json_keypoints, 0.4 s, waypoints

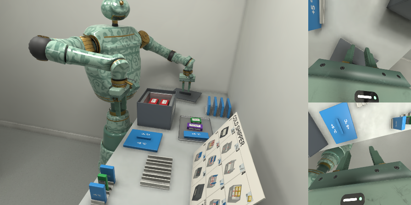R 396 -330 1093, 0 0 -100, 36 -93 0, 56. L 395 329 986, -1 0 -100, -86 -50 1, 30. Base. Camera 957 -853 1498, -53 73 -44, 81 59 2
{"right": {"points": [395.6, -329.8, 1212.7, 382.1, -294.6, 1092.6, 409.8, -365.4, 1092.8]}, "left": {"points": [396.3, 328.7, 1105.5, 373.7, 316.5, 985.7, 416.9, 341.7, 985.4]}, "base": [0.0, 0.0, 0.000]}

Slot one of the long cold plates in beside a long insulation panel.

{"right": {"points": [396.9, -330.9, 1212.0, 383.2, -295.6, 1091.9, 410.9, -366.4, 1092.0]}, "left": {"points": [397.0, 327.9, 1105.5, 374.4, 315.7, 985.7, 417.6, 341.0, 985.4]}, "base": [-0.7, 78.2, -0.199]}
